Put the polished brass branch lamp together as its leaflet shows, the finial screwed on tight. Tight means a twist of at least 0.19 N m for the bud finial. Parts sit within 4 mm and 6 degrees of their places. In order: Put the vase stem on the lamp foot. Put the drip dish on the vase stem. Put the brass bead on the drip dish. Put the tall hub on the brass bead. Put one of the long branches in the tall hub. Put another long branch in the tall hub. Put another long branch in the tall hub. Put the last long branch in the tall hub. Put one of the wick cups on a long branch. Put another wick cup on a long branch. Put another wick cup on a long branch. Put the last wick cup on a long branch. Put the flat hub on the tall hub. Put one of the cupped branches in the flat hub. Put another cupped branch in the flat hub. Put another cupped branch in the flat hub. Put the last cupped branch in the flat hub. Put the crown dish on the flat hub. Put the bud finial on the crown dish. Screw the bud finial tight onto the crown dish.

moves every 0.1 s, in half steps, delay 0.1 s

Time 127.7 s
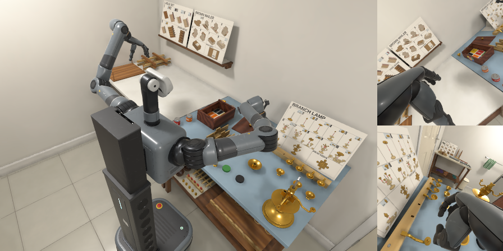C539 R624706482518597514551503414007t517530608i525563609m506544575r487540567e585645410 L426637583500600500419500442096t517513622i529394623m506393625r482393621e381657520

R528554555501508498500
R526568551504506498500
R518570532504504498500
R509560515501502498500
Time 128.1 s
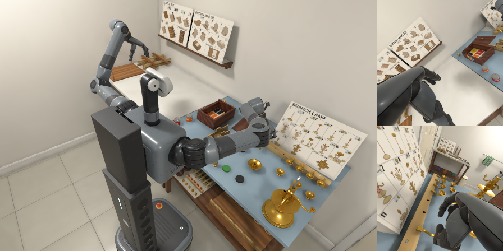C539 R629716493519597514546503411007t517530608i525563609m506544575r487540567e582653423 L426637583500600500419500441096t517513622i529394623m506393625r482393621e381657520

R503536502
R501514498 L501500498
hold
L500500500
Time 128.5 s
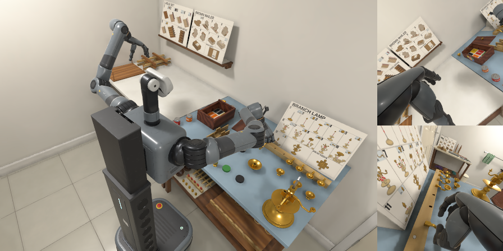C539 R631725494519597514545503411007t517530608i525563609m506544575r487540567e580658427 L426637583500600500419500441096t517513622i529394623m506393625r482393621e381657520

Re500488503
R500500503e495476506 L498498499
Re492464514
R499498502e489458514
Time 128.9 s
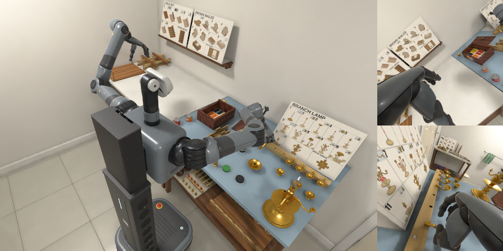C539 R631725494520597514545504411007t517530608i525563609m506544575r487540567e580656428 L426637583500600500419500441096t517513622i529394623m506393625r482393621e381657520

Re486456517
Re484460520
Re482462519
Re481466518
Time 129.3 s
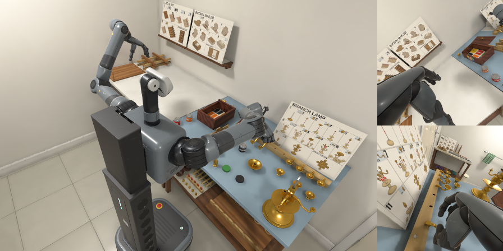C539 R631725495520597514545504411007t517530608i525563609m506544575r487540567e577647432 L426637583500600500419500441096t517513622i529394623m506393625r482393621e381657520

R500498500 L500500500
hold
hold
hold
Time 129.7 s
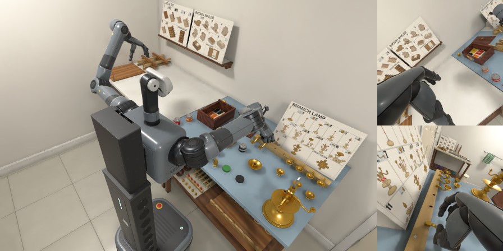C539 R631725495520597514545504411007t517530608i525563609m506544575r487540567e575643434 L426637583500600500419500441096t517513622i529394623m506393625r482393621e381657520

R511516506
R520532510500498500500
R520538510
R514534508
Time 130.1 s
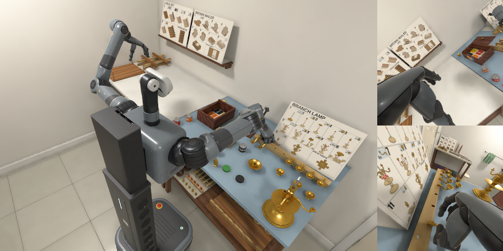C539 R632727495519597514545503411007t517530608i525563609m506544575r487540567e574647436 L426637583500600500419500441096t517513622i529394623m506393625r482393621e381657520

R508528503e492522517
R502524501
R500512500
hold
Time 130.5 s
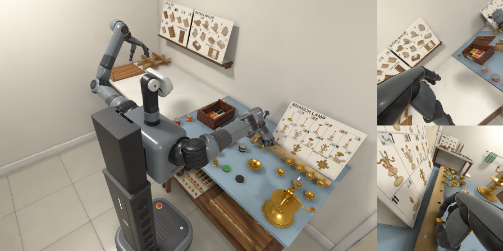C539 R635734497519597514546503411007t517530608i525563609m506544575r487540567e573652439 L426637583500600500419500441096t517513622i529394623m506393625r482393621e381657520

Rt500499500
R500502500t501502500i500497500
Rt500504500i499495500
Ri499495500
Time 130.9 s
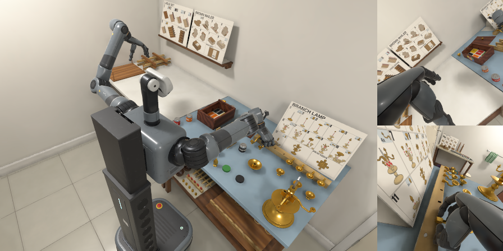C539 R635735497519597514546504411005t517531607i525561609m506544575r487540567e573652439 L426637583500600500419500441096t517513622i529394623m506393625r482393621e381657520

Rt500503500i500495500
Rt500503500i499495500
Ri500500499
Rt501505497i500494496m500500499r500500499
Rt502512493i499487491m500500497r500500497
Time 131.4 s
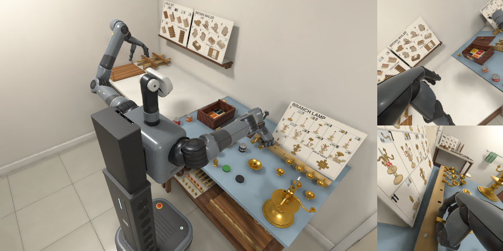C539 R635735497519597514546504411000t517534608i525556610m506544575r487540567e573652439 L426637583500600500419500441096t517513622i529394623m506393625r482393621e381657520

Rt503517491i499482488
R500500500t503516491m500500497r500500497
Rt503515492i499483489m500500497r500500497
Rt502511494i499487492m500500497r500500497
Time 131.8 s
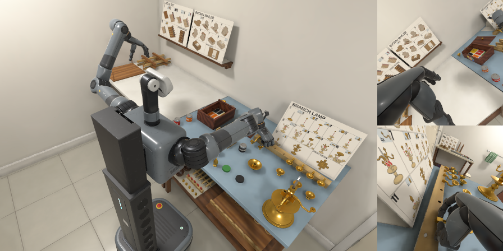C539 R635735497519597514546503411000t517535607i525556609m506544572r487540564e573653439 L426637583500600500419500441096t517513622i529394623m506393625r482393621e381657520

Rt501507497i499491495m500500497r500500497
R500498500t502510495i499488493m500500497r500500497
R500482500t501508496i499490494m500500497
R500466500t501507497i499491495m500500497r500501498
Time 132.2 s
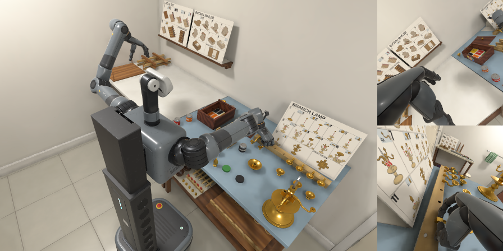C539 R635735496519597514546503411000t517535607i525556609m506544568r487541559e573652439 L426637583500600500419500441096t517513622i529394623m506393625r482393621e381657520

R497454500t502509496i499489494m500500497
R500450500500496500500t502511495i499487492m500501498r500501499
R511428499500478500500t503513493i499486490r500501499
R525404497500458500500t502509495i499490493m500501499r500501499e517424450
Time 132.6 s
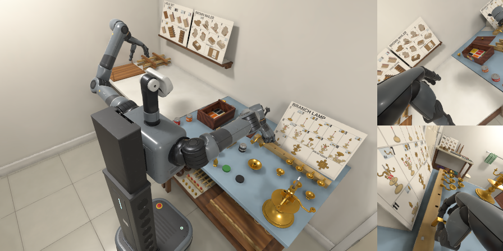C539 R635727497519597514547504412000t517535607i525555609m506544564r487542557e574647437 L426637583500600500419500441096t517513622i529394623m506393625r482393621e381657520

R541392494500446500500r500501499 L501500498
R551394494499440502500t503511495i499488492
R559396496499438502500t503513494i499486491
R561400497500436500500t504515492i499485489e510464442
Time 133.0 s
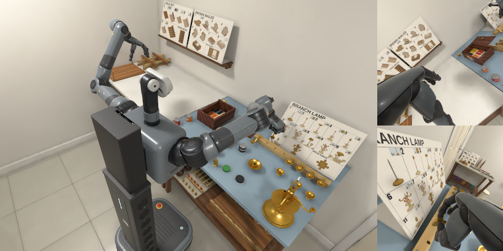C539 R642705496513597520576503435000t516535607i525555609m506545563r486543556e577633424 L426637583500600500419500441096t517513622i529394623m506393625r482393621e381657520

R562402495500436500500t504517491i499483488e507472449
R559404490500438500500t504518490i499482487e507484455
R554410476501442498500t504519490i499481487e509490453
R545420462501444498500e508490451 L498498499
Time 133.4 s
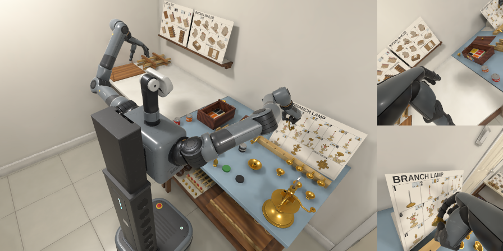C539 R654686495503597523596504471000t517535607i525555609m506545563r486543556e579627413 L426637583500600500419500441096t517513622i529394623m506393625r482393621e381657520

R533430442500444500500
R521442422498444499500
R504462404498442499500
R490480396500440500500
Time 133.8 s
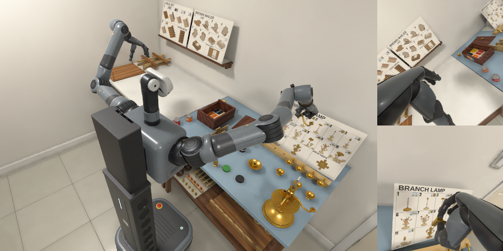C539 R662670486494597522599503513000t517535607i525555610m506545563r486543556e580625399 L426637583500600500419500441096t517513622i529394623m506393625r482393621e381657520

R482496397500440500500
R475504399500442500500
R471512401499442502500
R470516402499442502500
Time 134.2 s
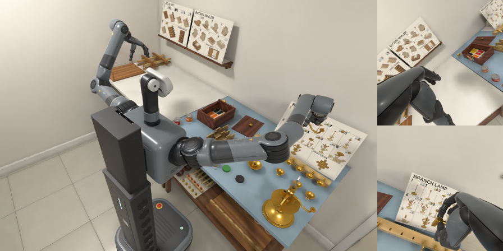C539 R659667461486598517581502558000t517535607i525555610m506545563r486543556e579628378 L426637583500600500419500442096t517513622i529394623m506393625r482393621e381657520

R465520402499440502500e486510450
R462524399499438502500e487508459
R461530398499436502500e488510467
R458534398499436502500
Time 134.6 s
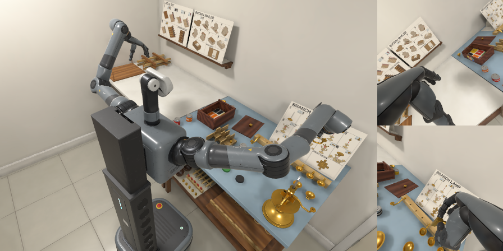C539 R652670442481598510553502584000t516535607i525555610m506545563r486543556e576631366 L426637583500600500419500441096t517513622i529394623m506393625r482393621e381657520

R457538400499436502500
R455540401499434502500 L500500500
R453544402499434502500
R453546404499436502500
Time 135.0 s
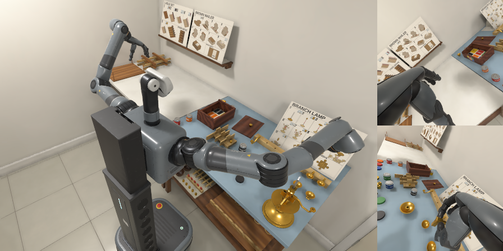C539 R642678417480598500503501600000t516535607i525555610m506545563r486543556e573634360 L426637583500600500419500441096t517513622i529394623m506393625r482393621e381657520

R456548410496438502500
R461550421496444502500
R468552437498462503500
R477550454498480503500
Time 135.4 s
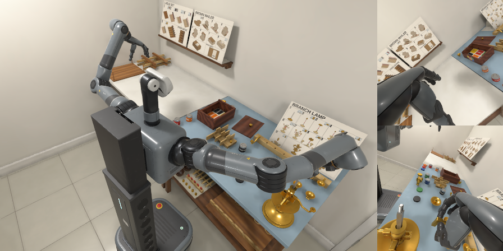C539 R633688398483598491459501591000t516535607i525555610m506545563r486543556e571635356 L426637583500600500419500441096t517513622i529394623m506393625r482393621e381657520

R487532474
hold
hold
hold
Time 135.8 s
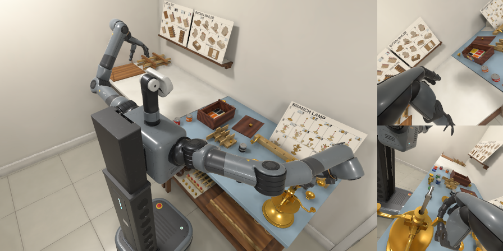C539 R629695392483598489452501587000t516535607i525555610m506545563r486543556e570636354 L426637583500600500419500441096t517513622i529394623m506393625r482393621e381657520

R484506488509500495500
R469512475517500491500
R473510476513502493500 L500498497
R489506491
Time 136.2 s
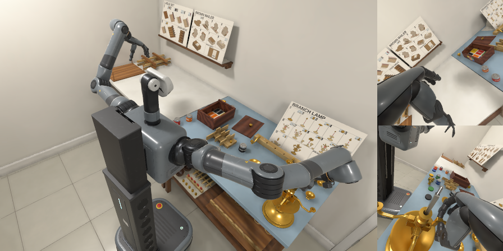C539 R626696390486599494451498587000t516535607i525555610m506545563r486543556e566636349 L426637583500600500419500441096t517513622i529394623m506393625r482393621e381657520

R500506503 L500502503
R503506505i499481485
hold
R498500499
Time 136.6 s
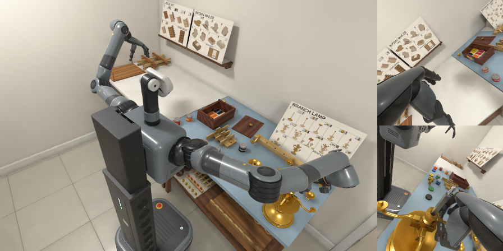C539 R625698389487599496452497588000t516535607i525555610m506545563r486543556e564636347 L426637583500600500419500441096t517513622i529394623m506393625r482393621e381657520

hold
hold
L500500500
hold
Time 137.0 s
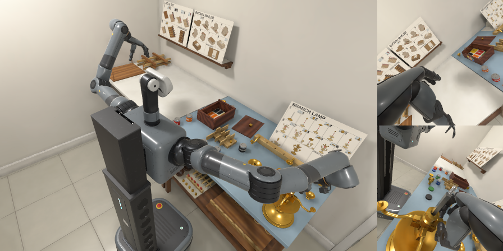C539 R625698389487599496452497588000t516535607i525555610m506545563r486543556e564636347 L426637583500600500419500441096t517513622i529394623m506393625r482393621e381657520

R498502499
R500506500 L500500500
R500510500
R500510500
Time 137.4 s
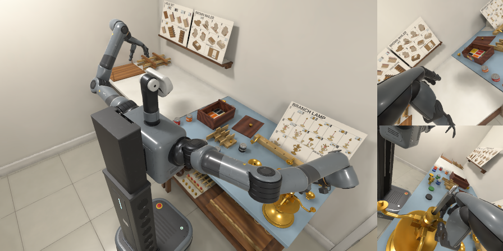C539 R625699389487599497452497588000t516535607i525555610m506545563r486543556e564636347 L426637583500600500419500441096t517513622i529394623m506393625r482393621e381657520

R500510500
R500510500
R500510500
R500512500
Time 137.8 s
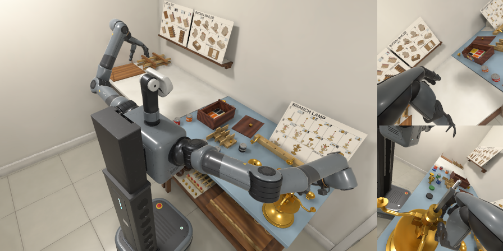C539 R625701389487599496452497588000t516535607i525555610m506545563r486543556e565636348 L426637583500600500419500441096t517513622i529394623m506393625r482393621e381657520

R500512500
R500510500
R500506500
R500500500
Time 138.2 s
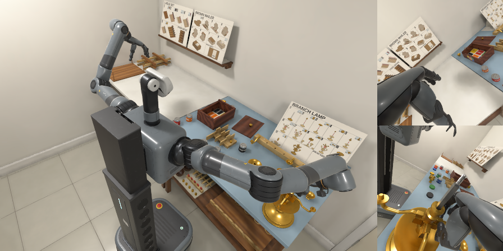C539 R625703389487599497452497588000t516535607i525555610m506545563r486543556e565636348 L426637583500600500419500441096t517513622i529394623m506393625r482393621e381657520

hold
hold
hold
hold
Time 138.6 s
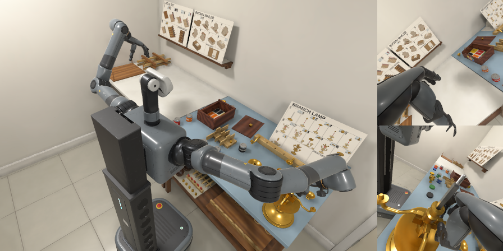C539 R625703389487599497452497588000t516535607i525555610m506545563r486543556e565636348 L426637583500600500419500441096t517513622i529394623m506393625r482393621e381657520

hold
Rt504516492i499483488
Rt502507497i500492495
Rt500499500i500501500
hold
Rt500498500i500502500
